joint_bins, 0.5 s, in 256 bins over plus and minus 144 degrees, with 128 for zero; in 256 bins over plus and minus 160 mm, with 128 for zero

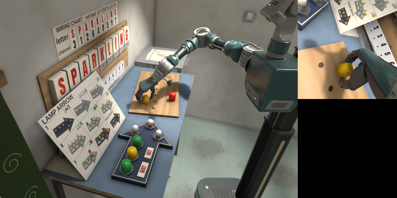R joints 94 61 -113 105 54 -43 36, 573 -246 45, 8 -18 -98, 92 40 0, 58, tips 15 10 124, 23 83 126, 6 83 126, -10 40 66, -22 39 59. Torso joints 703. Base. Camera 600 836 758, -4 -83 -55, -100 2 3

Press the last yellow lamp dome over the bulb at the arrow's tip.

128 129 128 123 147 134 112 154 128 128 128 128 128 128 128 128 128 128 128 128 128 128 128 128 128 128 128
